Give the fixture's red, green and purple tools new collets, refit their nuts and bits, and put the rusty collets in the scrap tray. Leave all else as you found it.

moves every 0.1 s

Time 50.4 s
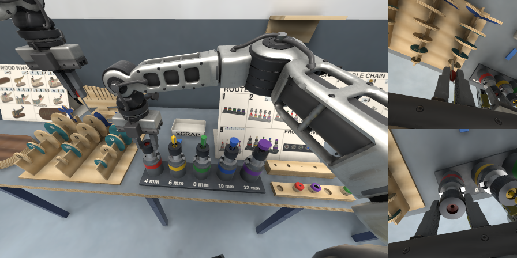C542 R462585319500600500600500499041e534523314 L412552341500600500599500513010e396514273

R500500500500445500500
R500500500500445500500
R500500500500444500500
R500500500500444500500
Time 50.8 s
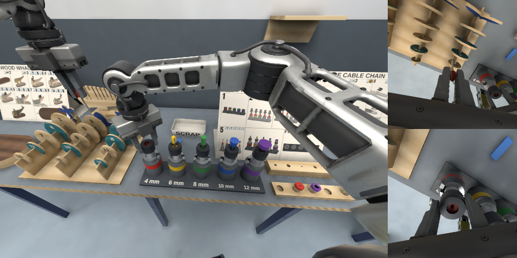C542 R462585319500600500569500572041e534526315 L412552341500600500599500513010e396514273

R500500500500444500500
R500500500500456500500
R500500500500478500500
hold
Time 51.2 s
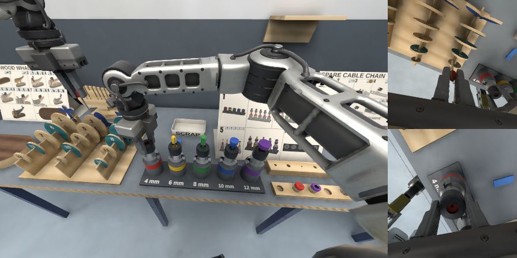C542 R462585319500600500526500597041e534527315 L412552341500600500599500513010e396514273

hold
R500500500500500500513
hold
hold
hold
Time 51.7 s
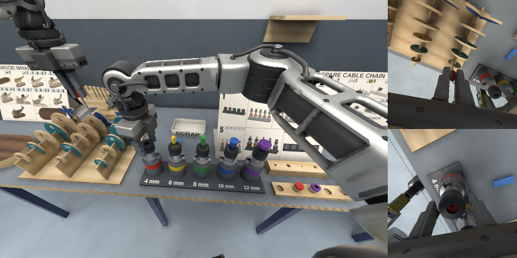C542 R462585319500600500526500597054e534527315 L412552341500600500599500513010e396514273

R500500500499504501500
R500500500499523501500
R500500500500544500500e500493499
R500500499500555499500
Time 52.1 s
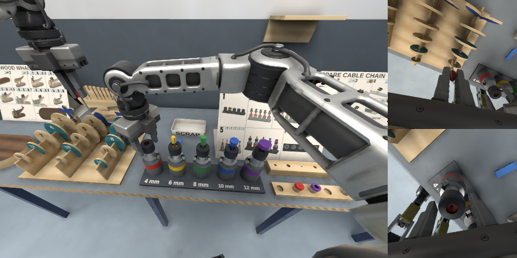C542 R462586319500600500555500583054e534526315 L412552341500600500599500513010e395514273

R500499499500557500500
R500500500500557500500
R500500501500557500500
R500500500500557500500
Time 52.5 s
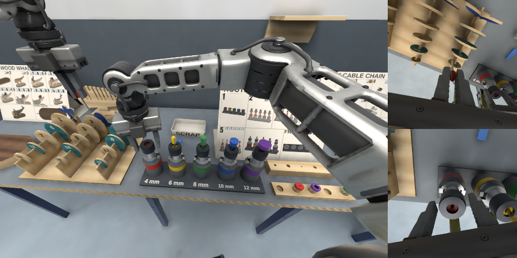C542 R462586319500600500599500515054e533524315 L412552341500600500599500513010e395514273

R500500500500557501500
R500500500500557501500e500491498
R500500500500557500500
R500499500499557500500
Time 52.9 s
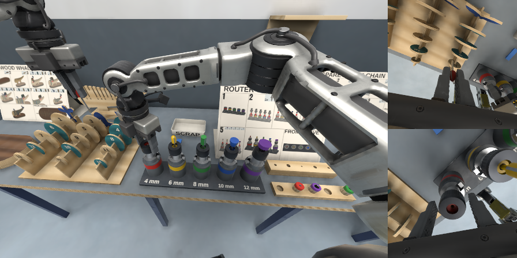C542 R462585319500600500577500436054e533521314 L412551341500600500599500513010e396514273

R500500500499557500500
R501500501500557500500
R500500500500556500500
R500500499500556500500
